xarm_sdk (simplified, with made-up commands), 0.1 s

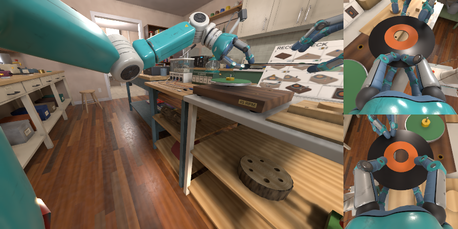R 614 3 173, 21 72 -66, 54 -65 -53, 76, tips 0 -45 123, 44 0 123, 0 45 123, -45 0 123. L 619 133 160, 15 -83 -54, -63 -50 59, 7, tips 0 9 123, 10 0 123, 0 -12 123, -11 0 123. Base. Head 40 23. Camera 150 60 155, 70 59 -40, 65 -76 0
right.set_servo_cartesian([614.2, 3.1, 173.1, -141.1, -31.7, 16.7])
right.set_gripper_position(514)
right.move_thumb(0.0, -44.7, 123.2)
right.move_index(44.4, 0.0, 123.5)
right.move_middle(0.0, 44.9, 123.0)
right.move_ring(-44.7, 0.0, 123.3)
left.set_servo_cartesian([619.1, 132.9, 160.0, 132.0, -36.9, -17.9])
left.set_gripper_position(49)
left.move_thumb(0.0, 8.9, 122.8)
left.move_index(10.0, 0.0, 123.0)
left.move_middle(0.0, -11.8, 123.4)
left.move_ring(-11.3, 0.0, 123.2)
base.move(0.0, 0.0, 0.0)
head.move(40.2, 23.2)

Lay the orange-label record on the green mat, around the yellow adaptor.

right.set_servo_cartesian([612.6, 3.6, 174.3, -141.1, -31.9, 16.8])
right.set_gripper_position(506)
right.move_thumb(0.0, -44.9, 123.2)
right.move_index(44.8, 0.0, 123.5)
right.move_middle(0.0, 43.3, 123.2)
right.move_ring(-45.2, 0.0, 123.4)
left.set_servo_cartesian([618.2, 133.3, 160.8, 132.3, -36.9, -18.0])
left.set_gripper_position(0)
left.move_thumb(0.0, 7.5, 122.2)
left.move_index(6.0, -2.0, 121.0)
left.move_middle(0.0, -3.8, 119.4)
left.move_ring(-3.7, -2.0, 119.3)
base.move(3.4, -4.3, 5.4)
head.move(40.1, 23.2)
